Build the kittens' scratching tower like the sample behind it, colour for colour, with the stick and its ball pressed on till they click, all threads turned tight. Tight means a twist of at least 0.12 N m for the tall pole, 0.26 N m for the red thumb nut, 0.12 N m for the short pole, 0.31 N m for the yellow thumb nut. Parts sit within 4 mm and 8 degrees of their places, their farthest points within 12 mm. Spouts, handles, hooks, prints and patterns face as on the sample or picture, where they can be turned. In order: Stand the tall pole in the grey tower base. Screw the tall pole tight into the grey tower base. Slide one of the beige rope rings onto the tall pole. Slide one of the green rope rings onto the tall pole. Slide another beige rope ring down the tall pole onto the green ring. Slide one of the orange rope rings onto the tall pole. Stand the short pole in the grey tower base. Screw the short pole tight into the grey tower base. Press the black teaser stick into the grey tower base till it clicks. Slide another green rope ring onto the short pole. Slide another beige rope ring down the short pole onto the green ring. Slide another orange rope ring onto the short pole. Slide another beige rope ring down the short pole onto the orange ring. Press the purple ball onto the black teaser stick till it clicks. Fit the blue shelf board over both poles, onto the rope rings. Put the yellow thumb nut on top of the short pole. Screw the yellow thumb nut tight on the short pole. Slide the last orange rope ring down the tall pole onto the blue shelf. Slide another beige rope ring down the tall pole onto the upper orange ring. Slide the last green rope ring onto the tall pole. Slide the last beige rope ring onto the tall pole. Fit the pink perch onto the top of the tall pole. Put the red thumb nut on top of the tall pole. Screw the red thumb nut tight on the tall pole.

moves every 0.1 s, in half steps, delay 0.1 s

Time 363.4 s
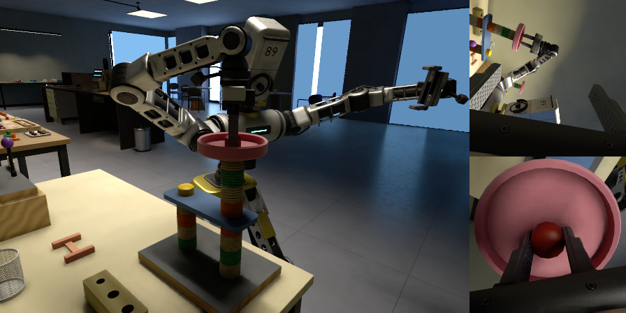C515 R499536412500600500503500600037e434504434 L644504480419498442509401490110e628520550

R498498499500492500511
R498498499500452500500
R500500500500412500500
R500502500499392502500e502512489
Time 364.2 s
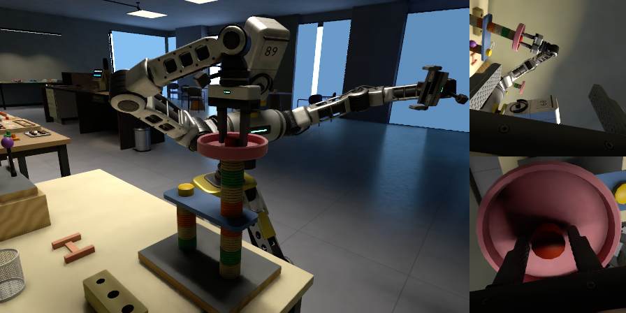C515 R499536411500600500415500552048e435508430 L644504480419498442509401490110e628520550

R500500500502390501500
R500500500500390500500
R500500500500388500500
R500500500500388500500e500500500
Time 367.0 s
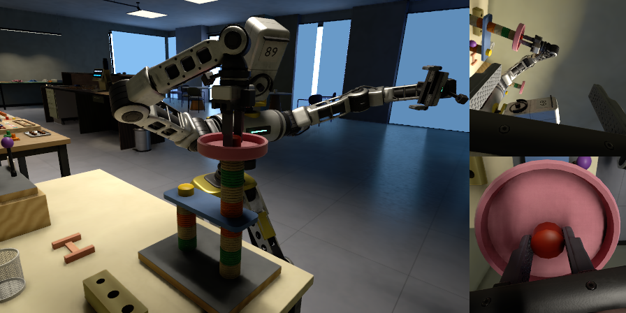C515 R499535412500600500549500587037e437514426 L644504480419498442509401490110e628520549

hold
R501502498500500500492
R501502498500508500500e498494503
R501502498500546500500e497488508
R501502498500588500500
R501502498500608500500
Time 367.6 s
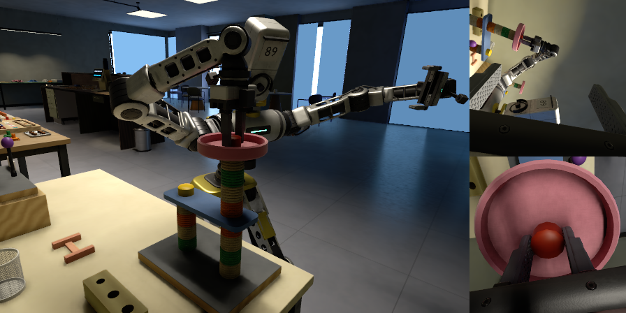C515 R499535411499600500568500573037e436513427 L644504480419498442509401490110e628520550

R501502498500612500500e496488510
R501502498498612499500
R503502499498612499500
R501502498500612500500e498486511
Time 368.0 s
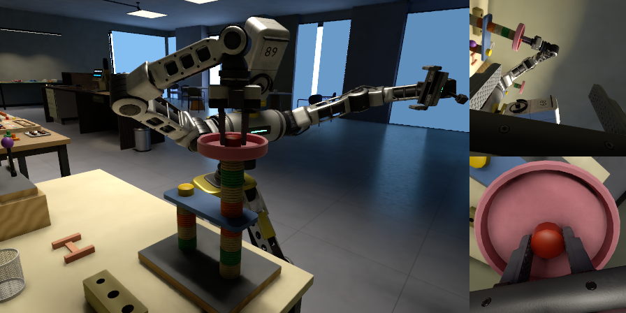C515 R499536412499600500600501500037e436510429 L644504480419498442509401490110e628520549

R501502498500612500500
R501502498498612499500
R501502498498610499500e497484512
R503502499498610499500
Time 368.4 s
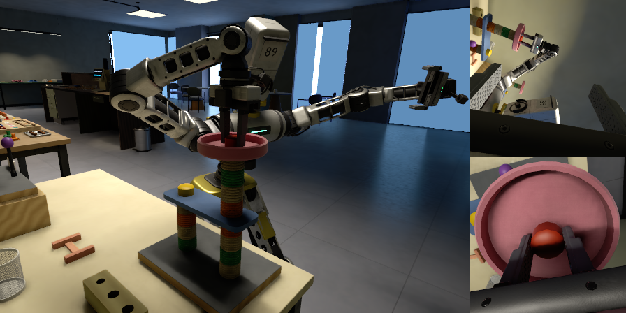C515 R499536412500600500568501426037e435508431 L644504480419498442509401490110e628520549

R503502499497612501500
R501502498497612501500
R501502498498612499500e499498502
R501502498498612499500e499504497
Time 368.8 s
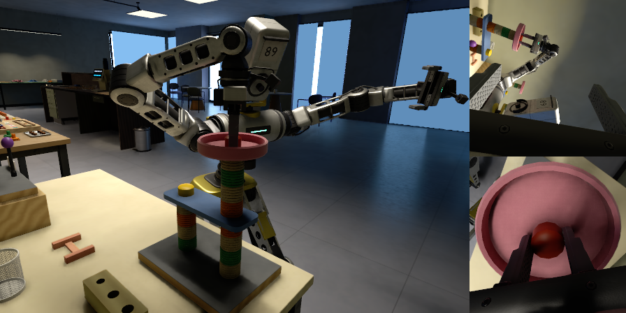C515 R499536412499600500492500400037e435505433 L644504480419498442509401490110e628520550

R501502498497612501500
R501502498497612501500e501502498
R501502498497612501500
R501502498497612501500e501502498
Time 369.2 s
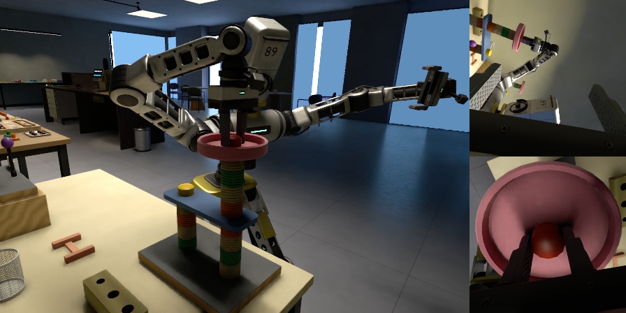C515 R499536412500600501415500447037e435505433 L644504480419498442509401490110e628520550

R501502498497612501500
R501502498499612502500e501500498
R501500498499612502500
R501500498499610502500e501502498
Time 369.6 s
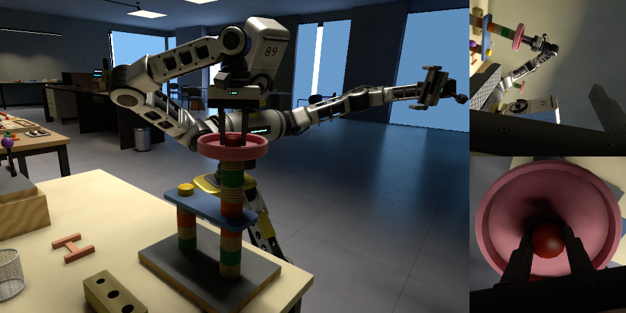C515 R499536412500600500401500517037e435505433 L643504480419498442509401490110e628520550

R501500498499610502500
R501500498500612500500
R501500498500612500500e501500498
R501500498500612500500
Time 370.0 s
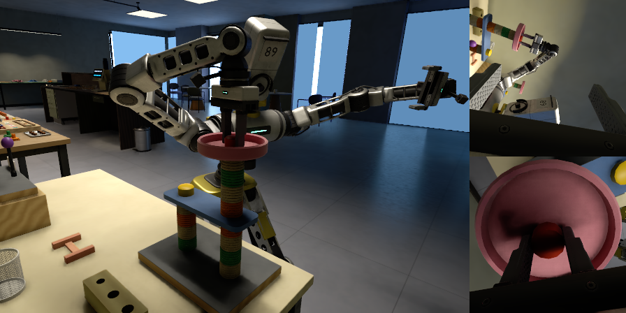C515 R499536412500600500454500589037e434505433 L644504480419498442509401490110e628520550

R501500498500604500500
R501500498500566500500
R501500498500526500500
hold
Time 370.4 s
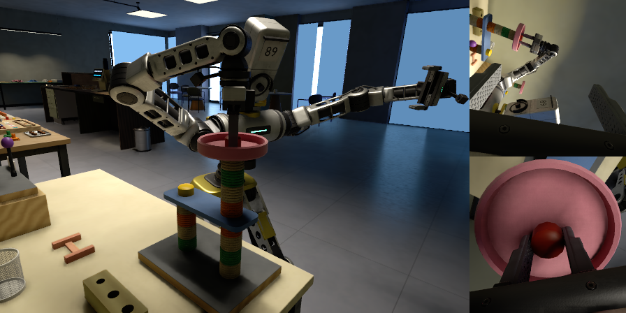C515 R499536411500600500503500600037e434504434 L644504480419498442509401490110e628520550

hold
R501500498500452500511
R501500498500406500500
R500500500500388500500
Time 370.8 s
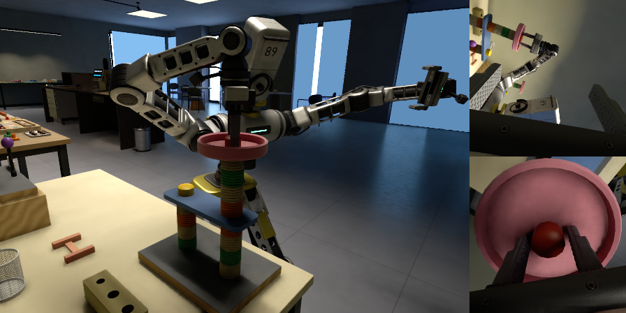C515 R499536411500600500471500596048e435506432 L644504480419498442509401490110e628520550

R499500502500388500500e504512490
R500500500499388502500
R500500500499388502500
R500500500502388501500
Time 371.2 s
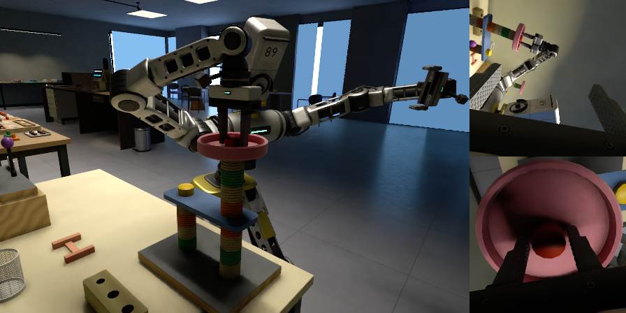C515 R499536411499600499415500552048e435508431 L644504480419498442509401490110e628520549

R500500500502388501500e503508492
R500500500500390500500
R500500500500390500500
R500500500500388500500e501502498
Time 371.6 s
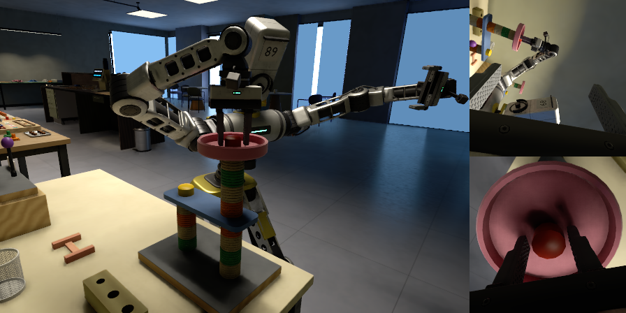C515 R499536411499600500404499473048e436511428 L644504480419498442509401490110e628520549

R500500500500388500500
R500500500500388500500e500500500
R500502500502388501500e499496502
R500500500502388501500
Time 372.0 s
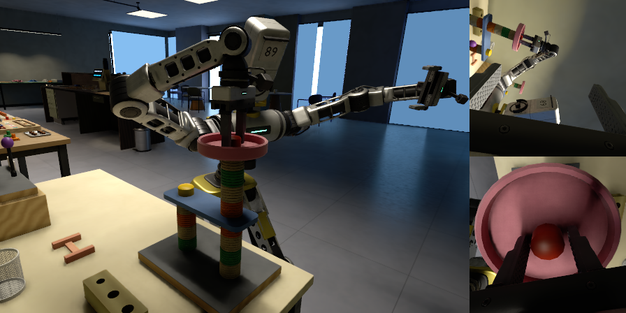C515 R499536411499600500455499410048e436512428 L644504480419498442509401490110e628520550

R500500500500388500500e500500500
R500500500500388500500e498498503
R501498503500388500500e501498503
R500500500502388501500e501496503
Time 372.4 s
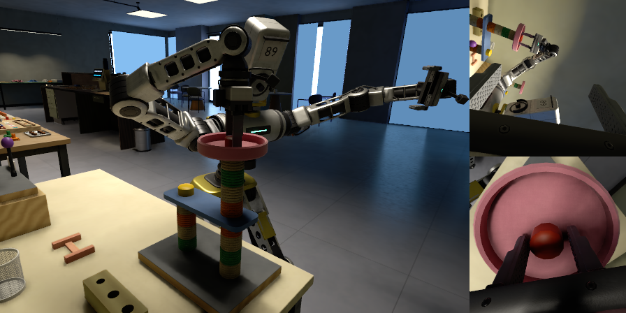C515 R499536412500600499546500411048e436511428 L644504480419498442509401490110e628520550

R501500498502388501500
R500500500500388500500e500500500
R500502500500390500500e497500501
R500500500500390500500
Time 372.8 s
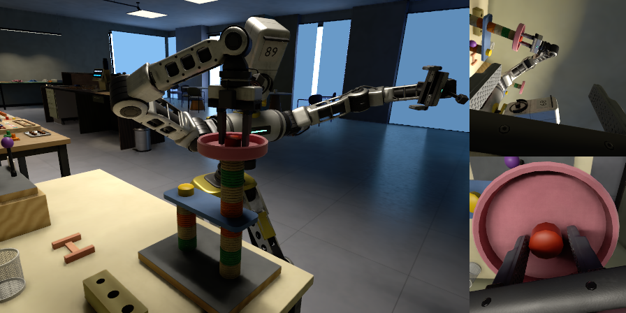C515 R499536411499600500593500464048e436511428 L644504480419498442509401490110e628520550

R500500500502388501500e500500500
R498500499502388501500e498496503
R500498500500388500500
R500500500500388500500
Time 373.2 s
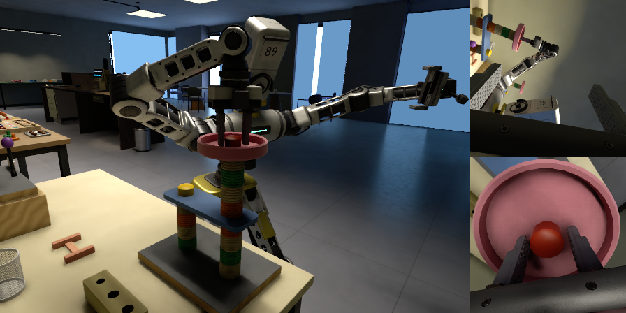C515 R499536411500600500590501544048e436511428 L644504480419498442509401490110e628520550

R500502500500396500500e504510493
R500500500500434500500
hold
hold
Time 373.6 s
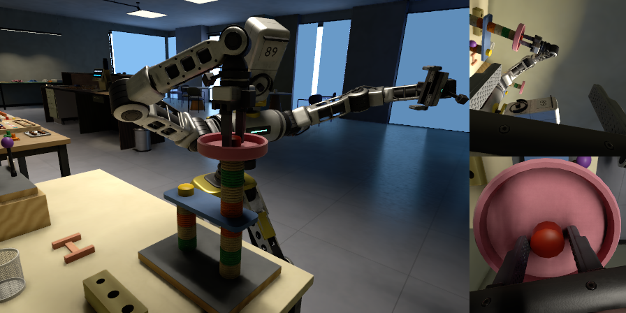C515 R499536411500600500549500587048e436513426 L644504480419498442509401490110e628520550

R500500500500500500483
hold
hold
hold
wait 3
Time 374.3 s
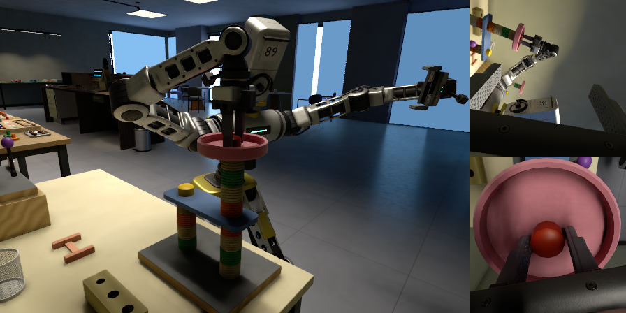C515 R499536411500600500549500587037e436513426 L644504480419498442509401490110e628520550

hold
R500500500500500500492
R500502500
R500502500500508500500
R498502499500546500500
R500502500500588500500e496492507
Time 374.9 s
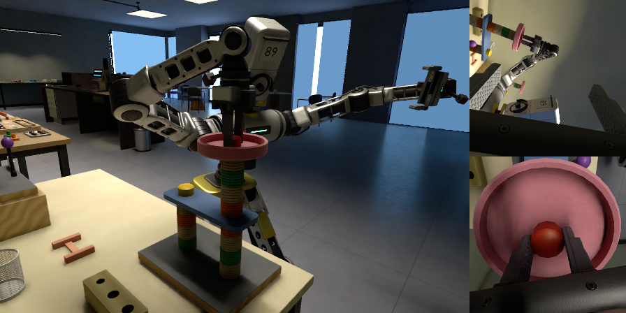C515 R499536411500600500554500584037e436513426 L644504480419498442509401490110e628520550

R500502500500608500500
R500502500500610500500e495486511
R500502500500612500500
R500502500500612500500
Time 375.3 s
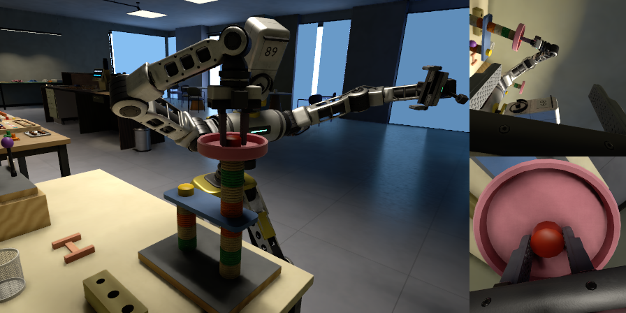C515 R499536411499600500599501511037e436510429 L644504480419498442509401490110e628520550

R502502501500612500500e496488510
R502502501500612500500
R502502501498610499500e497484512
R502502501498610499500
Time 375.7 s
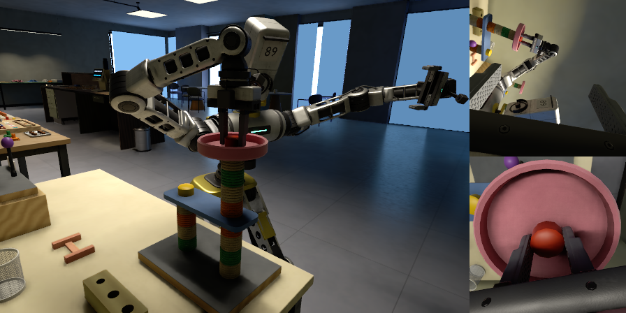C515 R499536411500600500582501442037e435509430 L643504480419498442509401490110e628520550

R503502499498612499500e499484513
R503502499498612499500
R503502499497612501500e501496503
R503502499497612501500
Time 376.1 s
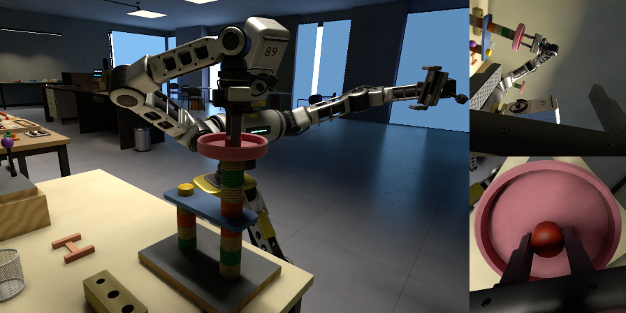C515 R498536412499600500503500400037e434506433 L644504480419498442509401490110e628520550

R503502499498612499500e501502498
R504502498497612501500
R504502498497612501500e501500498
R502502497497612501500
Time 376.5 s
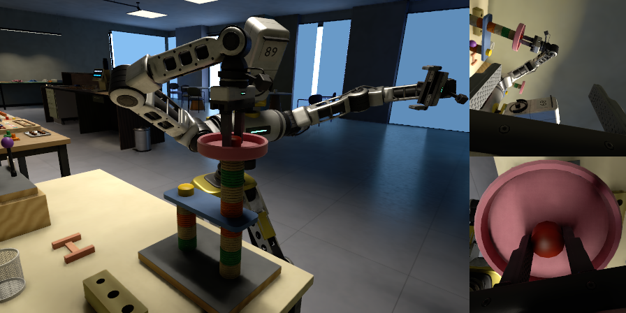C515 R498536412500600501436500423037e434505433 L643504480419498442509401490110e628520549

R502502497497612501500e502502497
R502502497497612501500
R502502497499610502500e503500499
R502502497499612502500
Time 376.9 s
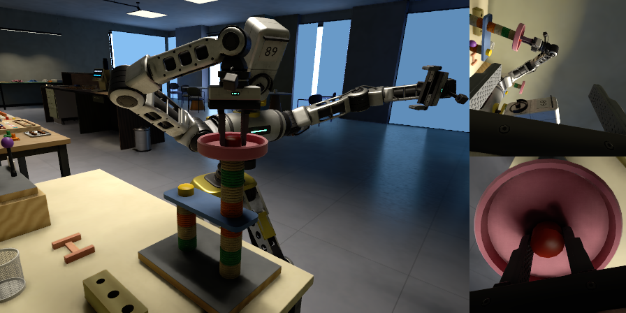C515 R499536412500600501400500496037e434506433 L644504480419498442509401490110e628520550

R500502496499612502500
R500500496499612502500e502500497
R499500497499612502500
R499500497499612502500e502502497
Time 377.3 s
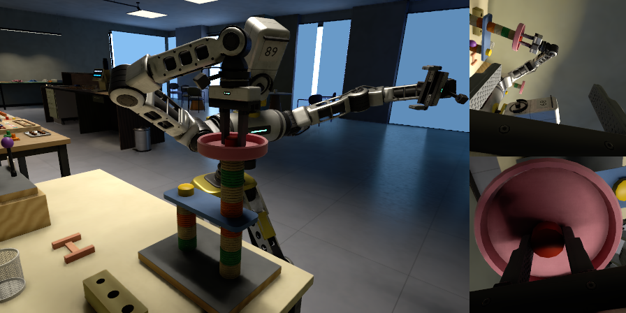C515 R499536412500600500437500577037e434505433 L644504480419498442509401490110e628520550

R499500497499612502500
R499500497499604502500
R498500499499566502500
hold
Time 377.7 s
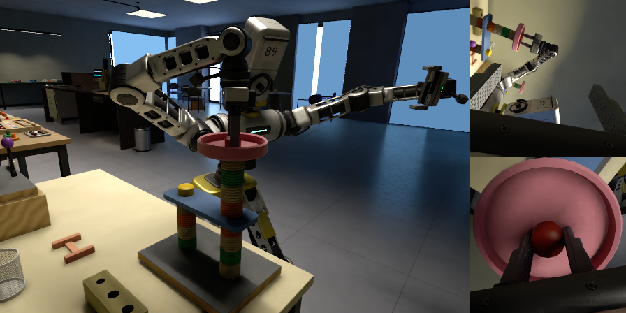C515 R499536412500600500498500600037e434505433 L644504480419498442509401490110e628520550

hold
hold
R498500499499456502511
R498500499501410503500
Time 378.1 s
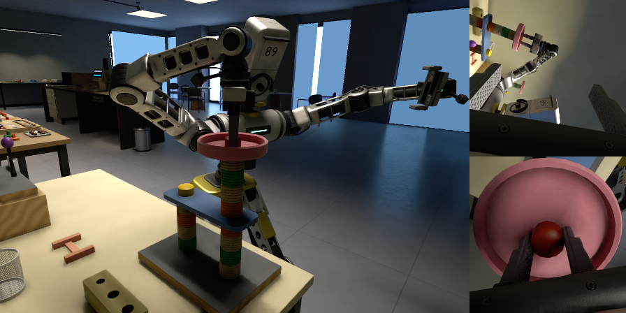C515 R499536411500600500499500600042e434504434 L644504480419498442509401490110e628520550

R500502500502392501500 L500500500
R502500501500392500500e501512491
R500500500500390500500
R500500500500390500500
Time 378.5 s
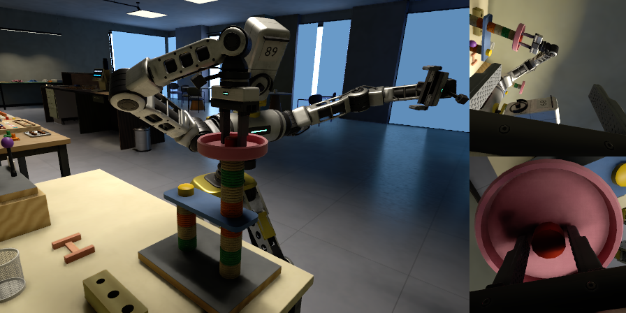C515 R499536412500600500421500562048e435508430 L644504480419498442509401490110e628520550

R501500498500392500500
R500500500500392500500e503508492
R500500500500390500500
R500500500500390500500
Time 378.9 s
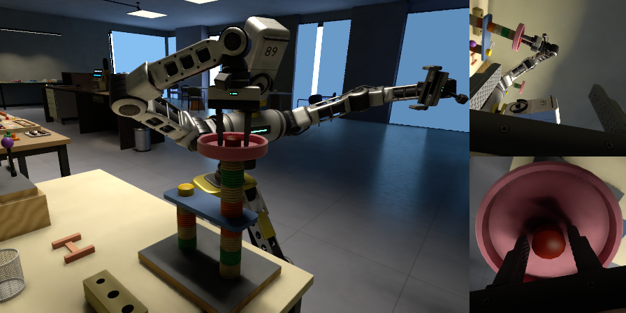C515 R499536411500600500401500486048e435511428 L644504480419498442509401490110e628520550

R500500500500392500500e501504498
R500500500500392500500e500496504
R500500500500390500500
R500500500502390501500e500498500
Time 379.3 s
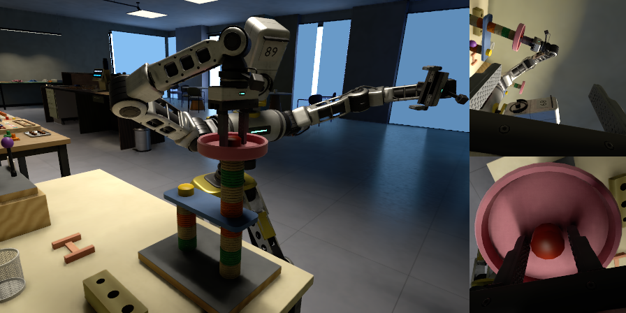C515 R499536411500600500442500418048e436512428 L644504480419498442509401490110e628520549

R500500500502392501500
R499498502500392500500e500500500
R500502500500390500500e498498503
R500500500500390500500
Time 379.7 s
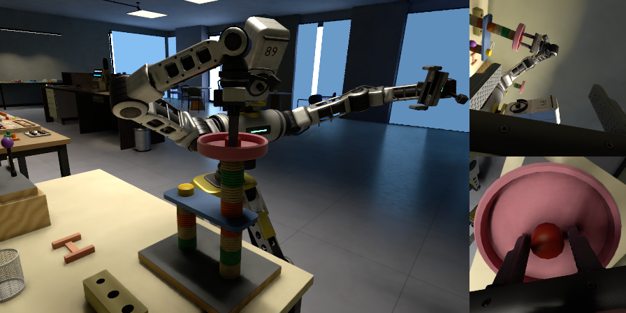C515 R499536411500600500519500402048e436511428 L644504480419498442509401490110e628520550

R500500500500392500500e500500500
R500502500500392500500e498496503
R500500500500390500500
R500500500500390500500e500500500
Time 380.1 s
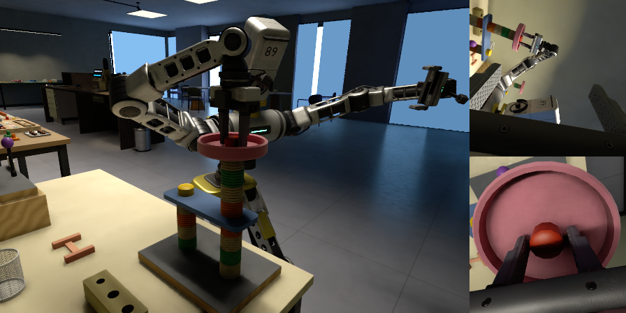C515 R499536412500600499584500446048e436512428 L644504480419498442509401490110e628520550

R500500500502392501500
R500498500500392500500e502498501
R500500500500390500500e500494504
R500500500500390500500
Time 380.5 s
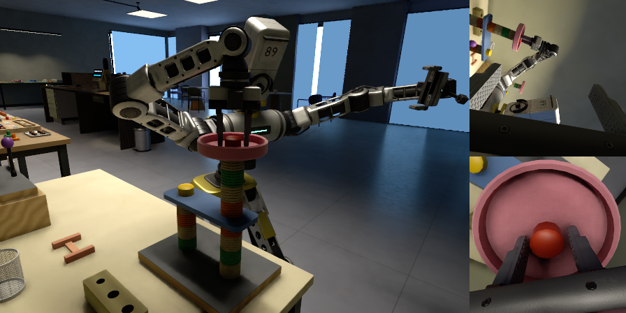C515 R499536411500600500599500514048e436512428 L644505480419498442509401490110e628520550

R500500500502390501500e504506493
R500502500502398501500
R500500500500436500500
hold
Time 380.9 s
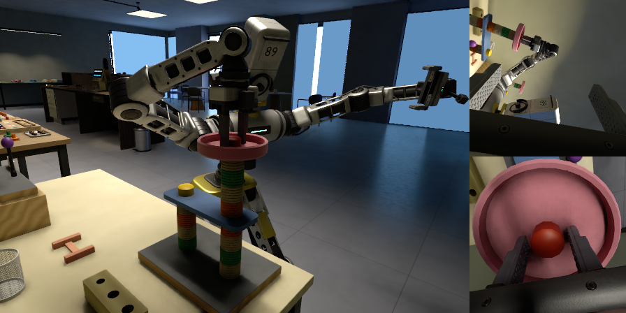C515 R499536411500600500561500580048e436513427 L644504480419498442509401490110e628520550

hold
R500500500500500500480
hold
hold
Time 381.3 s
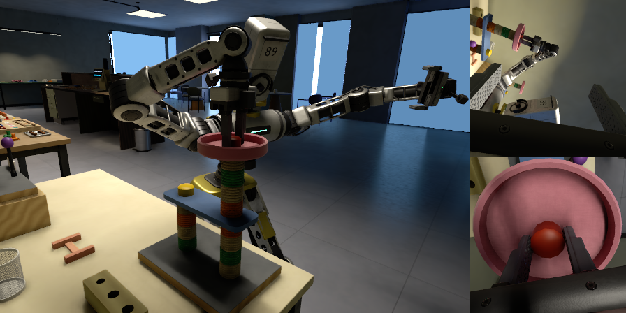C515 R499536411500600500559500580037e436513427 L644504480419498442509401490110e628520550

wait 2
R500504500
R502508501500508500500
R502508501500546500500
R500508500500588500500e495492508
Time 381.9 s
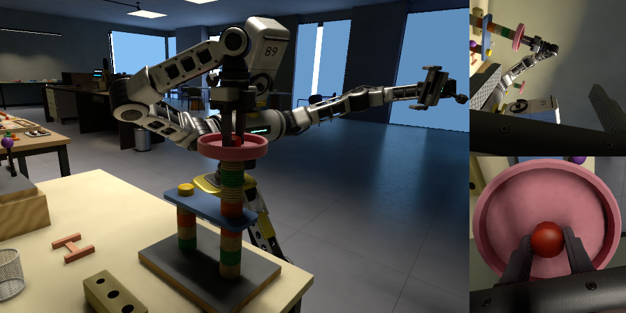C515 R499536411499600500564500577037e436513427 L644504480419498442509401490110e628520550

R500508500500610500500e493488512
R502508501500614500500e494488510
R502508501500614500500e496488510
R502508501500612500500e496490510
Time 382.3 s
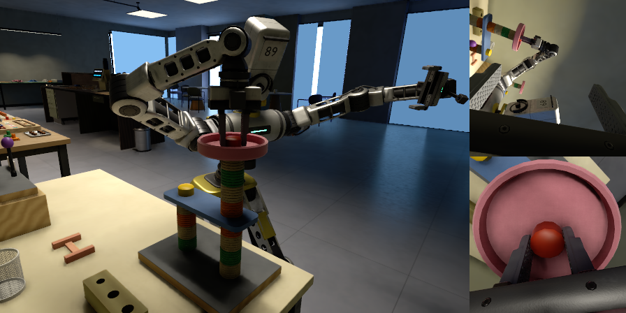C515 R499536411500600500600500508037e435511428 L644504480419498442509401490110e628520550

R503508499500612500500e496490510
R503508499500614500500e496488510
R503508499497614501500e496488510
R503508499499614502500e498488511
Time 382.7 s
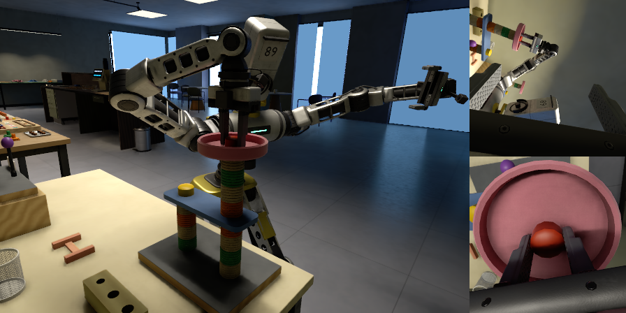C515 R499536411500600500573500432037e435508431 L643504480419498442509401490110e628520550

R504508500500614500500
R504508500498614499500e499498502
R503508499498614499500e499498502
R504508498498614499500e498502499
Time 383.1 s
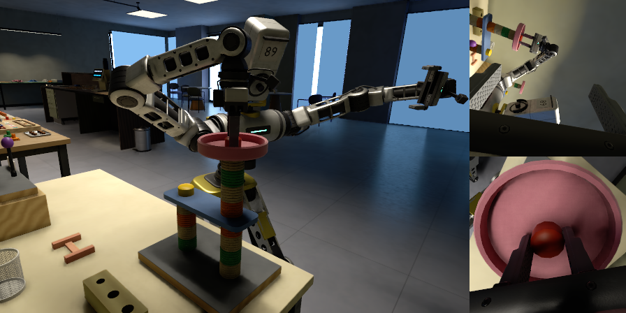C515 R498536412499600500489500401037e434506432 L643504480419498442509401490110e628520550

R504508498498616499500
R504508498498616499500e500502500
R504508498497616501500e500502500
R504508498497616501500e500504496
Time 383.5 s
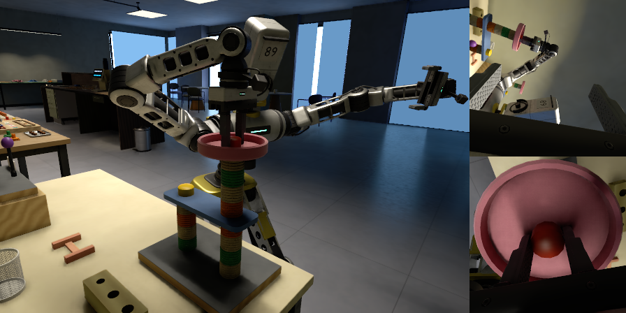C515 R499536412500600500426500433037e434506433 L644504480419498442509401490110e628520550

R504508498499616502500e501500498
R502508497500608500500
R502506497500570500500
R502506497500530500500
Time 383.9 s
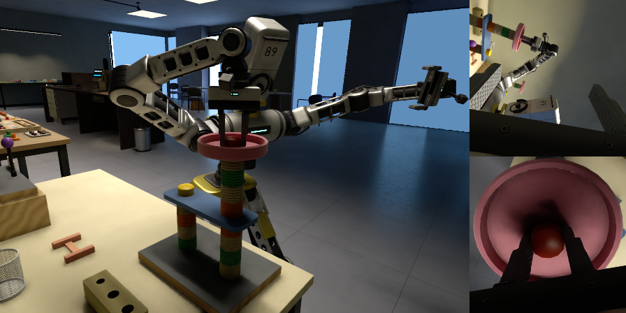C515 R499536412500600500400500502037e434506433 L644504480419498442509401490110e628520550

hold
hold
R502502497500506500510
R502500497500506500515
